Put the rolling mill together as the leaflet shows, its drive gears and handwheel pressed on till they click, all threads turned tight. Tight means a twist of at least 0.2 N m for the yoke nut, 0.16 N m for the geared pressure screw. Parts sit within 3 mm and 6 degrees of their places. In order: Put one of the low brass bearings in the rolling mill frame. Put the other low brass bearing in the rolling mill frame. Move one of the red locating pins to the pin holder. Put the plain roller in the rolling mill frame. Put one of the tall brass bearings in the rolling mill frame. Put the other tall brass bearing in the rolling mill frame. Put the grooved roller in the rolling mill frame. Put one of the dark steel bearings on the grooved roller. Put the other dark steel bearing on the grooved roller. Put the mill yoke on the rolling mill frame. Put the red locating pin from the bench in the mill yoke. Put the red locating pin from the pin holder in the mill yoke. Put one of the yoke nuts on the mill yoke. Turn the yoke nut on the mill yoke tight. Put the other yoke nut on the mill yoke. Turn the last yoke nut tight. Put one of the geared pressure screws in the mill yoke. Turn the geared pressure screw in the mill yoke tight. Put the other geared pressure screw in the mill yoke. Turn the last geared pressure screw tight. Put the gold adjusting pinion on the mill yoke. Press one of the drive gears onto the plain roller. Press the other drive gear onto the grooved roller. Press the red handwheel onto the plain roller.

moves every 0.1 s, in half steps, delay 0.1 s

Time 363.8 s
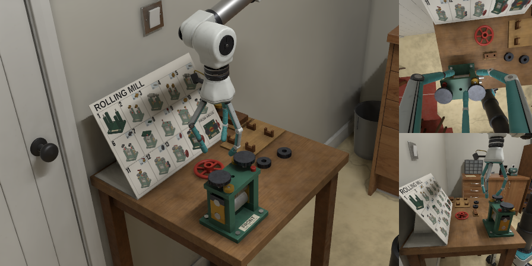C533 R501695539500600500598500520064t500462700i533519699m467520699e559598601

R511512667502540500500e576500585
R511512667502542500500e577502579
R508510669500544500500e577504573
R510510669500546500500e576510567
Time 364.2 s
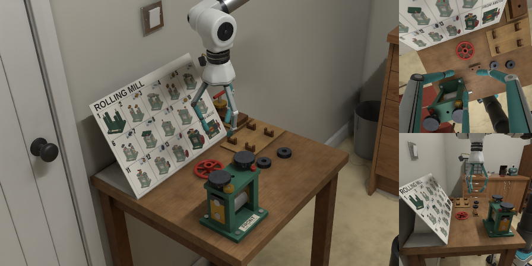C533 R502697565500600500600500498064t500462700i533519699m467520699e572598615

R510512669500546500500e572512559
R510512669502546500500e567510551
R510512669502546500500e559512542
R511510667502544500500e554512536
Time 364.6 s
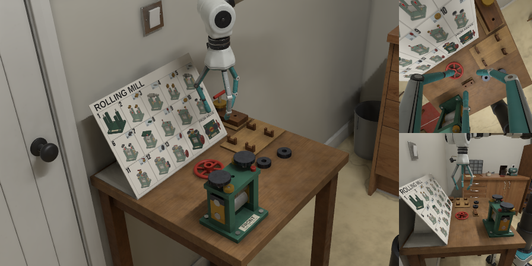C533 R503700592500600500596500473064t500462700i533519699m467520699e582599623

R511510667500544500500
R510510669502540500500
R510512669502538500500
R511514667502534500500
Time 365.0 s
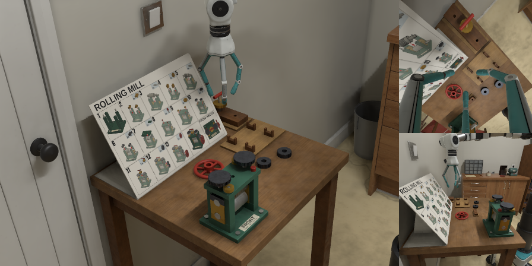C533 R504701616500600500589500454064t500462700i533519699m467520699e588601627

R509522663502532502500
R510542647502526502500
R509562625502522502500
R508570585
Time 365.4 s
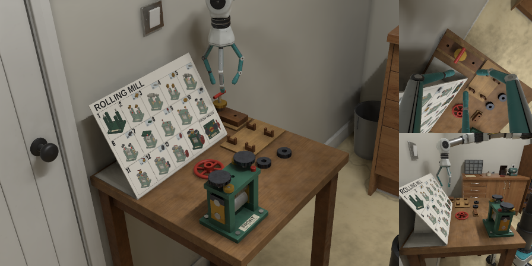C533 R506708643500600500579500439064t500462700i533519699m467520699e590607627

R505564548502508500500
R503544518
hold
hold
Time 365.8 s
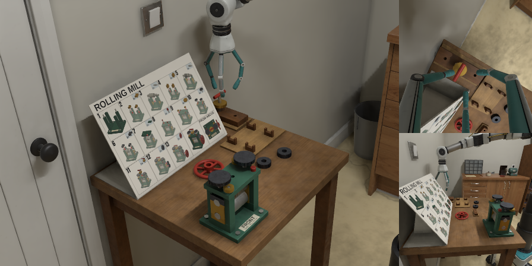C533 R506716650500600500577499437064t500462700i533519699m467520699e588613625

hold
hold
hold
Rt500488501i496498502m504497502
hold
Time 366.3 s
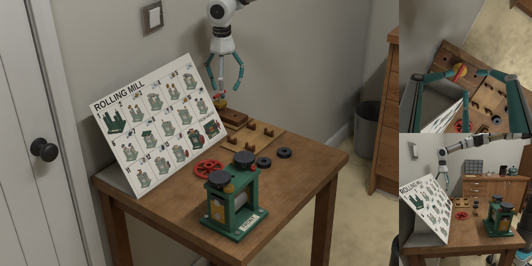C533 R506717650500600500577500436064t500461700i533519699m467520699e588613625

Rt500489500i495497501m505497501
Rt500491499i493496500m507496500
Rt500492499i493496500m507496500
Ri493496500m507496500
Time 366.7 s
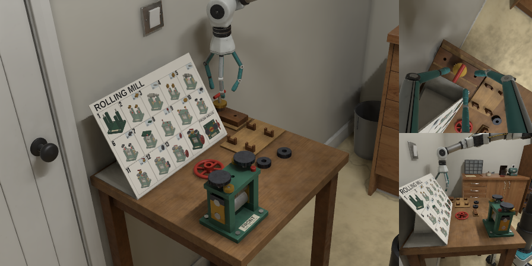C533 R506717650500600500577500437065t500447700i528516701m473516701e588613625

Ri493496500m507496500
Ri493496499m507496499
Ri493496499m508495499
Ri493496499m506496499
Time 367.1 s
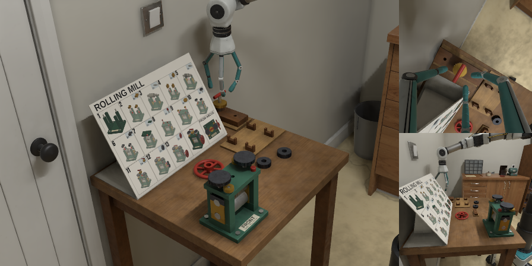C533 R506717650500600500577500437054t500442699i518510701m482510701e588613625

hold
hold
hold
R504526496500502502500
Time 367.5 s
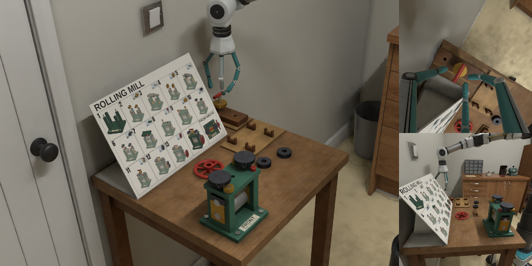C533 R506717650500600500577500437044t500442699i512506699m488507700e588613625

R504554496
R506574494
R504572496
R500554498
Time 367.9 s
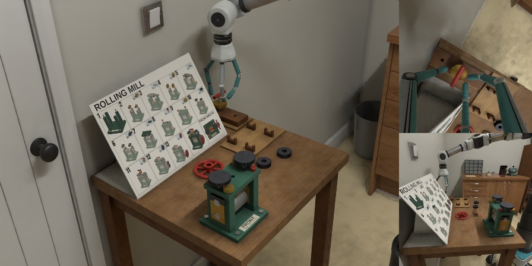C533 R506726650500600500577500436044t500442699i512506699m488507700e586619623

R498532500
hold
R500504498500500500500
hold
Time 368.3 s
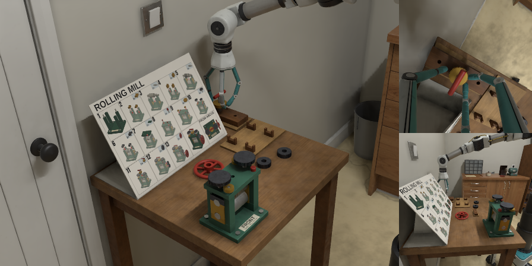C533 R506731650500600500577500436044t500442699i512507700m488507700e584622621

Rm501500500
R502496496
hold
Ri499500500
hold
hold
R502494498
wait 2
R502494496i500499500m500499499
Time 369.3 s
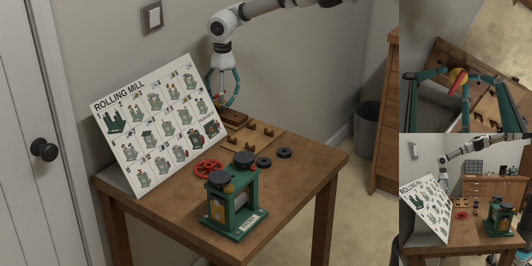C533 R506731650500600500577500436044t500442699i511507700m489507700e584622621

hold
Rm500498499
hold
Rt500515500m500498500
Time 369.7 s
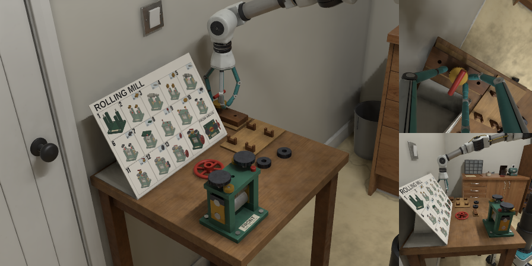C533 R506731650500600500577500436044t500442699i512507700m488506699e584622621

hold
Rt500514500m501499501
Rt500513500m502499501
Rt500514499i500499499m503499500
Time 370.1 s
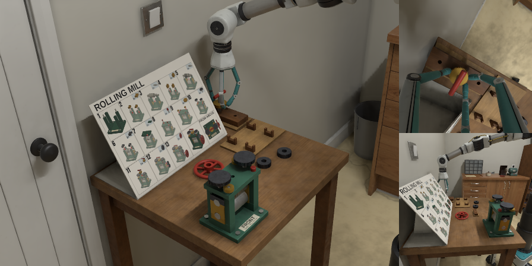C533 R506731650500600500577500436037t500454700i512508700m488508701e584622621

Ri499497499m504497499
Ri498495498m504495498
Ri497492497m503492497
Ri496490497m501491497
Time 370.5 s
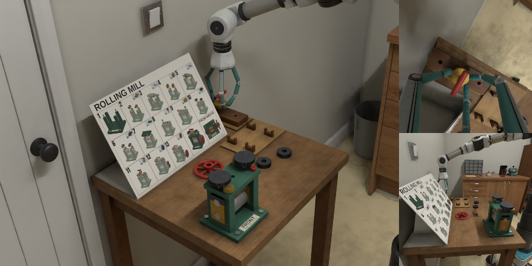C533 R506730650499600500577500436036t500456700i513508700m489509700e584622621

hold
hold
hold
hold
R504472496
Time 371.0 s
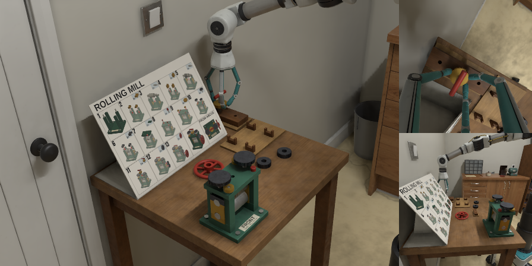C533 R506731650500600500577500436036t500455700i512507699m488507700e584622621

R505446490
R504412468
R506394436e532426532
R507396396
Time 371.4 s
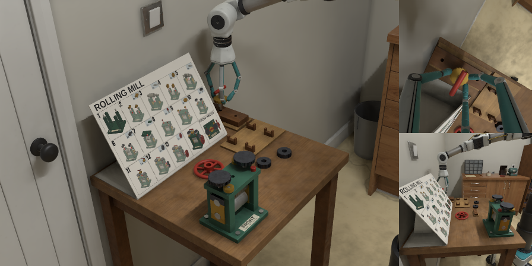C533 R506721647499600500577500436037t500455700i512507699m487507700e588615625

R507414364
R509432342
R510442330
R510446328
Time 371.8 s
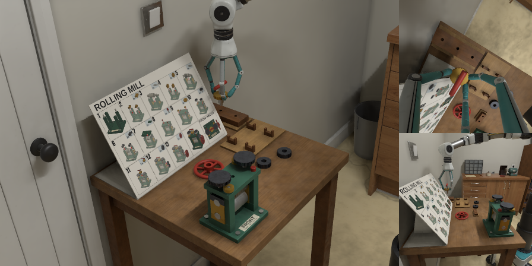C533 R507709625499600500577501436037t500455700i512507699m487507700e591605628

R510448326
R510448326e471468486
R510450326e461472477
R510450326e456472473
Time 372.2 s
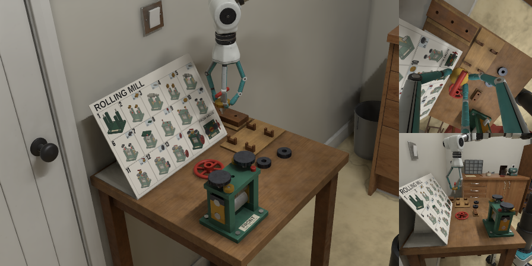C533 R508702598499600500577501436037t500455700i512507699m487507700e587600626

R510450328e446474464
R510450328e441474458
R510450328e439474454
R512450328e434476445
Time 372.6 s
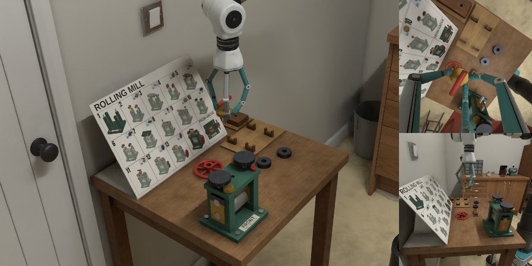C533 R508696575499600500577501436037t500455700i512507699m487507700e581596622

R510450328e430474437
R510450326
R510452326
R510454326
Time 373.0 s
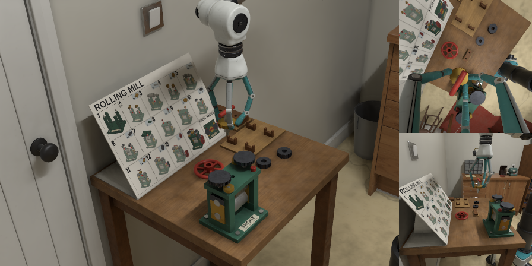C533 R510688545500600500577500436037t500455700i512507699m487507700e566591609

R510466330
R510502348
R508538376
R507558420
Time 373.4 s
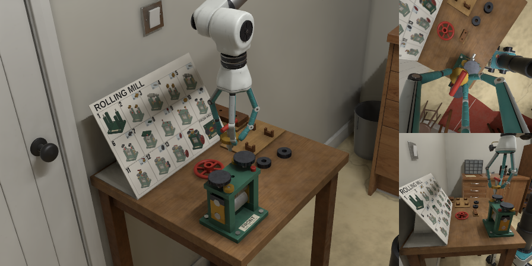C533 R510686523500600500577500436037t500455700i512507699m487507700e557589597

R503558458
R503542484
R504526494
hold
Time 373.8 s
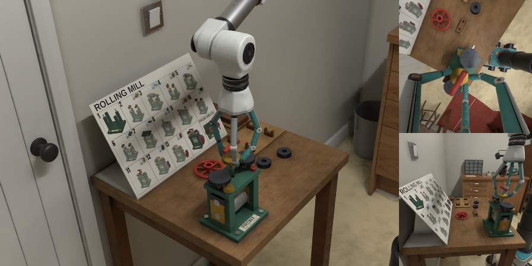C533 R511694516500600500577500436037t500455700i512507699m487507700e552595590

hold
hold
hold
R500496498
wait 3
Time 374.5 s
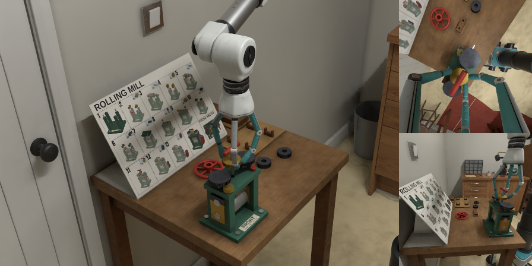C533 R511696516500600500577500436037t500455700i512507699m487507700e552596590

hold
R500498496
hold
hold
hold
R502496498
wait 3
R504496496498500502500
R506500496
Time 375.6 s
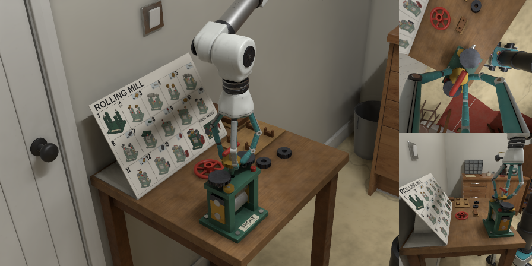C533 R511696516500600499577500436037t500455700i512507699m487507700e552596590

R506504496
R504508498
R502510496
R502510496
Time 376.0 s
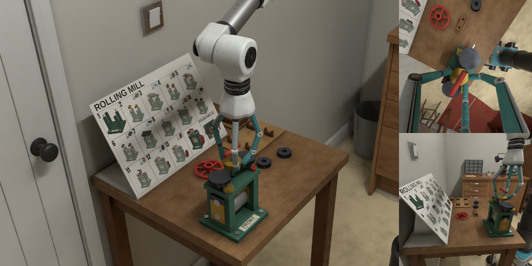C533 R511697516499600499577500436037t500455700i512507699m487507700e552597591

R502510496
R502510498
R502510498
R502510498e500504500
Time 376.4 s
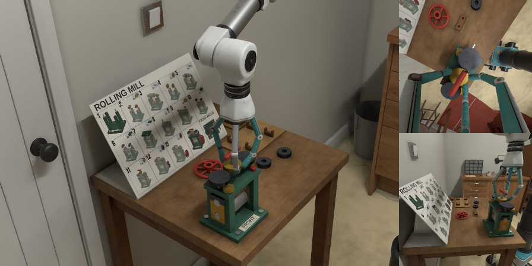C533 R511699516499600499577500436037t500455700i512507699m487507700e552598591

R502508498e500502500
R502508498e500504502
Re498502502
hold
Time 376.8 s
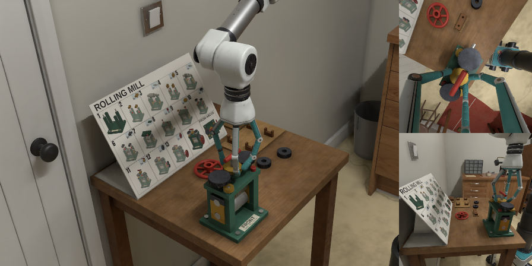C533 R511701516499600498577500436037t500455700i512507699m487507700e552599590

hold
Rt500504500i501501501m500501500
Rt500485500i502502501m499501500
Rt500484500i503502501
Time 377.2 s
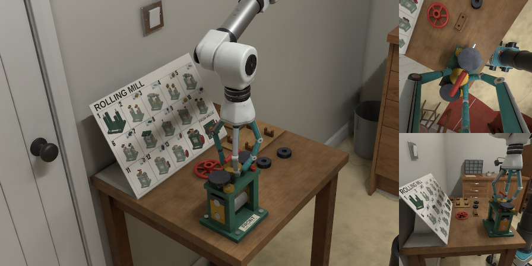C533 R511701516499600499577500436038t500455700i513508700m487508700e552598590

Rt500484500i503501500
R500500496t500497499i500499499m500498499
Rt500503499m501498499
Rt500505500
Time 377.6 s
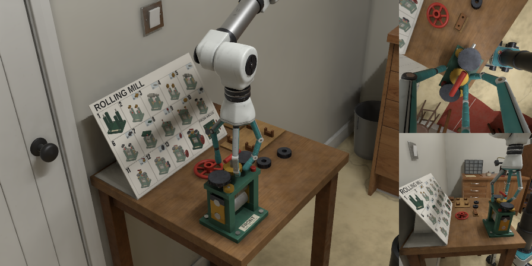C533 R511701516499600499577500436050t500439700i515508700m486508699e552598590

Rm501497500
R502498498m502497500
Rt500501500m502497501
hold
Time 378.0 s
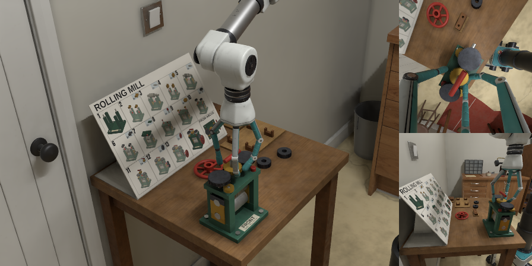C533 R511701516499600499577500436046t500443700i514508699m487507700e552598590

Rm502499500
hold
Rm502500498
Rm501500497
R502494498m499501498
R502476496
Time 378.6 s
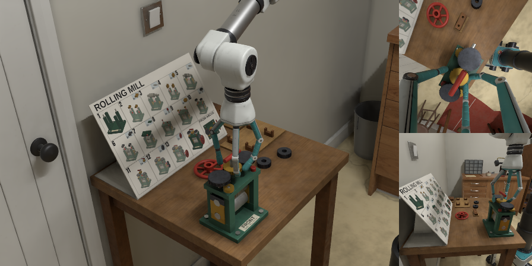C533 R511701516499600499577500436046t500443700i514508699m488508699e552598590

R506452498m498500500
R515428519500502502500m500499501
R529418546498506504500
R546442583495512510500
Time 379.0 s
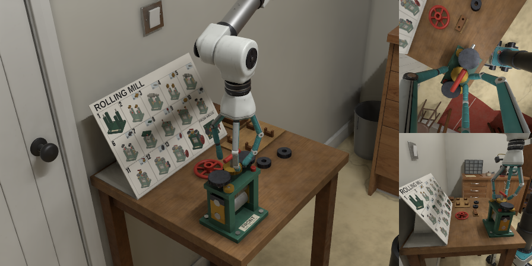C533 R512696516499600499577500436047t500443700i514508699m486508698e553595592

R562480613493518512500
R571518633491522515500e623502639
R575538641489526515500e639516636
R577548642487528517500e657524631
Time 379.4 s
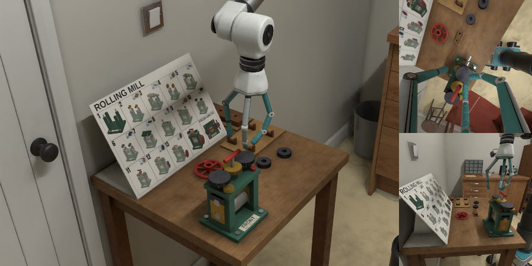C533 R520691535491599495570503428046t500443700i514508699m486508699e572592614

R577550640487528517500
R577554640485528517500
R575560635485528517500
R570580625485526517500e682550567
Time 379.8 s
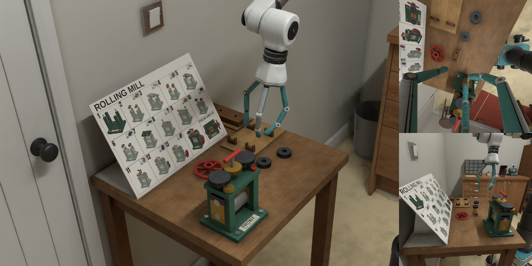C533 R531699557481597489558503418046t500443700i514508699m486508699e599598632

R561598608487524515500e651548544
R547616579491520511500e599546525
R531624550493514510500e547544509
R516610525496510506500e512540501
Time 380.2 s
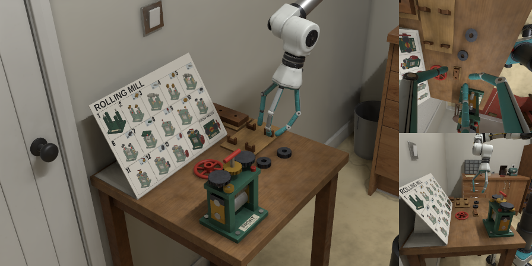C533 R539715573471595485547500412046t500443700i514508699m486508699e617605637

R509586511
R506552502
R504526498
hold
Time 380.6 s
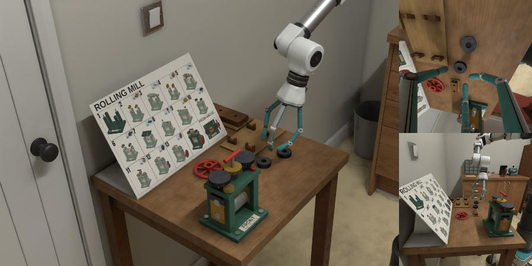C533 R541728576469594485544500410046t500443700i514508699m486508699e616609637

hold
hold
hold
Ri493496500m506497500
hold
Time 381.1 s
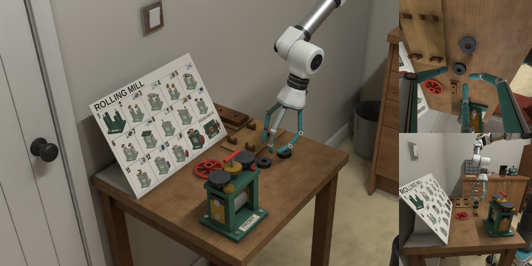C533 R541729576469594485544500410046t500443700i514508699m486508699e616610637

Ri495497500
Rm502499500
hold
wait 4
R493524491
